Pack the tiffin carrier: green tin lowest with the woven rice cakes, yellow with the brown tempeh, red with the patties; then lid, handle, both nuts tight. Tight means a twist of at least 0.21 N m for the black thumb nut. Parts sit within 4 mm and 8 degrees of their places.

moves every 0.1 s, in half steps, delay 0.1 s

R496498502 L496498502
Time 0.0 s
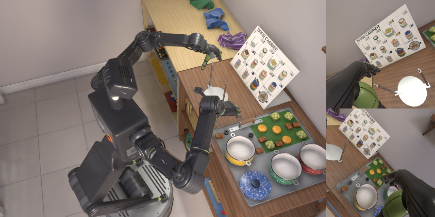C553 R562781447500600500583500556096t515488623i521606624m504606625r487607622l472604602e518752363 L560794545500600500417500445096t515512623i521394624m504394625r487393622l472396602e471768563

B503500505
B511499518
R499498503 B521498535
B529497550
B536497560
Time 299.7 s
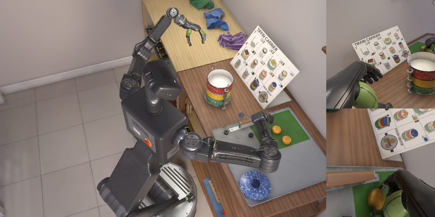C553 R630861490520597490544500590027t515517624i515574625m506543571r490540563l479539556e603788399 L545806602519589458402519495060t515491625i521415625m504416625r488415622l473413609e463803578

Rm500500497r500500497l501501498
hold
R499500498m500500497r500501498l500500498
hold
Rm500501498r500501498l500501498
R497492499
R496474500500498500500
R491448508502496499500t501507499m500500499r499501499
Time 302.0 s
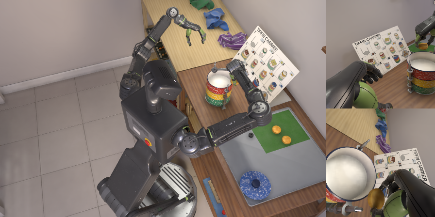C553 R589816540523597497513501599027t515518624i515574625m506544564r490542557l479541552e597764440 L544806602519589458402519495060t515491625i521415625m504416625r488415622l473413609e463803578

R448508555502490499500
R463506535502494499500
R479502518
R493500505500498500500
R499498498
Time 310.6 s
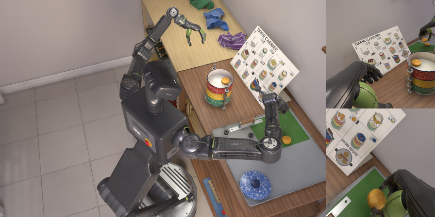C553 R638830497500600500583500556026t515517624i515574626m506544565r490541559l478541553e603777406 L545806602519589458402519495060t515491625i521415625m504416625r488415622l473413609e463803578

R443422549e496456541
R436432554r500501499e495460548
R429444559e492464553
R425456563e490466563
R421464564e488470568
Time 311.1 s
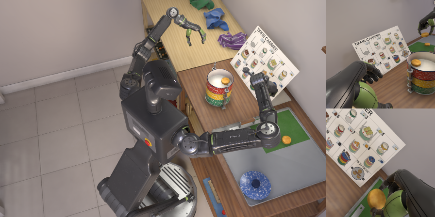C553 R622815510500600500583500556027t515517624i515574626m506544565r490542557l478542552e602768416 L545806602519589458402519495060t515491625i521415625m504416625r488415622l473413609e463803578

R420476567e485474572
R420484567e481478578
R418486568e477482579
R418488568e472482582
R419494565502500499500
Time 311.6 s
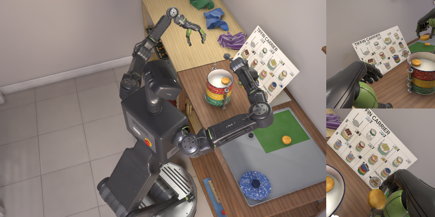C553 R600810529500600500583500556027t515517624i515574626m506544565r490542557l478542552e597761436 L544806602519589458402519495060t515491625i521415625m504416625r488415622l473413609e463803578

R419500565
R419510565
R420518563e455502582
R428524555
R437526547
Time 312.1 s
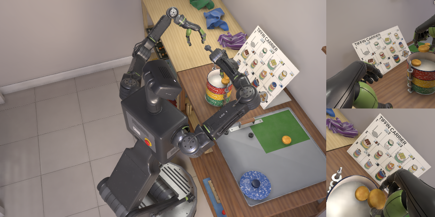C553 R578813547500600500583500556027t515517624i515574626m506544565r490542557l478542552e587759457 L544806602519589458402519495060t515491625i521415625m504416625r488415622l473413609e463803578

R457522532
R474514520
R488506507
hold
hold
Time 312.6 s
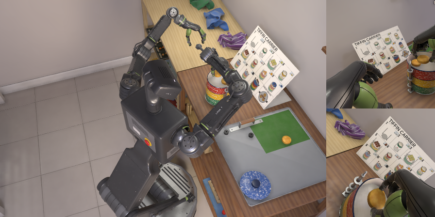C553 R569818554500600500583500556027t515517624i515574626m506544565r490542557l478542552e581762468 L544806602519589458402519495060t515491625i521415625m504416625r488415622l473413609e463803578

hold
R500496496499500498500
R499504498
R498516501
R496532502
R496544502e497518514
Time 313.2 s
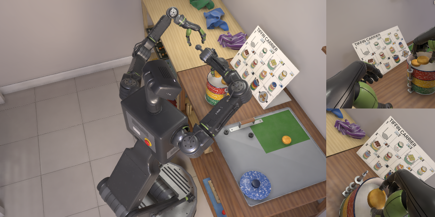C553 R569820554500600500583500556027t515517624i515574626m506544565r490542557l478542552e581764469 L544806602519589458402519495060t515491625i521415625m504416625r488415622l473413609e463803578

R494546502
R494538502
R496530502
R496524502
R496516500t500503500i500496500
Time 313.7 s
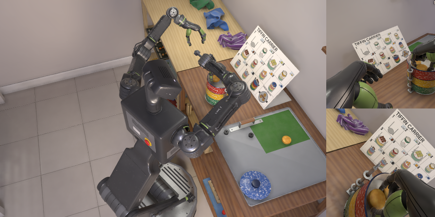C553 R568831555500600500583500556027t515517624i515574626m506544565r490542557l478542552e580767471 L544806602519589458402519495060t515491625i521415625m504416625r488415622l473413609e463803578

R497508499t501500500i500499500
Rt500498500i500502500
R500500496t500496500i500504500
Ri500504500
hold
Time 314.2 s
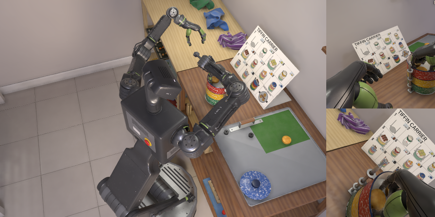C553 R568833556500600500583500556030t515515624i515576626m506544565r490542557l478542552e580769472 L544806602519589458402519495060t515491625i521415625m504416625r488415622l473413609e463803578

Rt500499500i500502500m500499504r500499504l500499502
Rt500501500m500500506l500498505
Rt500501500m500499507l500499504
R502496495m500500505r500500502l500500503
Rm500500503r500500502l500500502
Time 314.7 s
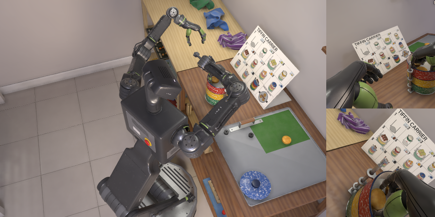C553 R568833556500600500583500556033t515514624i515580626m506544570r490541561l478540556e580769472 L544806602519589458402519495060t515491625i521415625m504416625r488415622l473413609e463803578

Rm500500502
Rr500500502
Rr500500502l501500501
R498496496
R500482496r500500502
R502462495l500499501
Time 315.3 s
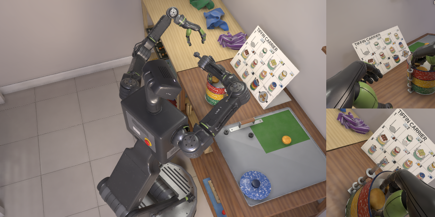C553 R568833555500600500583500556033t515514624i515580626m506543574r490541565l479540559e581769472 L544806602519589458402519495060t515491625i521415625m504416625r488415622l473413609e463803578

R505440491r500499501e497470488
R513428484t500496500i500504500e500464480
R540436467499502498500e515470465
R571458452497504499500t500497500e533482449
R588480442496506500500e539494444
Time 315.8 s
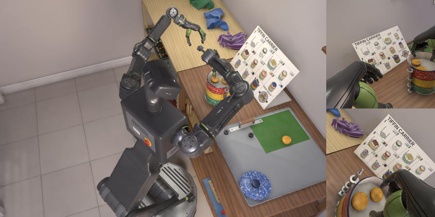C553 R574818551501600500584499555037t515511624i515583626m506543574r490540566l478539560e582761466 L544806602519589458402519495060t515491625i521415625m504416625r488415622l473413609e463803578

R594496440496506500500e541504443
R591504439497506499500e538508442
R587510434497506497500e536510441
R583516430495508498500e533514440
R579524425495508498500e530516439
